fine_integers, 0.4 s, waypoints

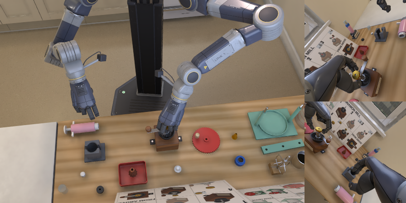R 485 -141 995, 0 0 -100, 91 41 0, 33, tips 15 23 124, 24 70 125, 7 70 125, -10 40 66, -21 39 60. L 501 140 945, 0 0 -100, -90 45 0, 32, tips 14 -24 124, 24 -70 125, 7 -70 126, -10 -40 66, -22 -39 59. Base. Camera 995 147 1929, -51 -6 -85, -9 100 -2
48471,-14088,99547,-17115,-26319,22,3263,1499,2280,12449,2372,7045,12532,670,7040,12523,-971,4034,6554,-2128,3871,5952,50127,13960,94468,16535,-26710,-85,3151,1444,-2381,12427,2354,-7018,12516,676,-7045,12559,-1027,-4014,6577,-2163,-3927,5944,0,0,0

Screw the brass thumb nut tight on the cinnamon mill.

48492,-14041,99550,-17110,-26321,18,3252,1513,2272,12412,2419,7130,12547,673,7044,12525,-973,4037,6571,-2105,3872,5953,50282,13963,94521,24813,-19167,-43,3172,1454,-2365,12429,2350,-6967,12464,675,-7063,12565,-1037,-4005,6616,-2148,-3887,5947,-4,-6,-1
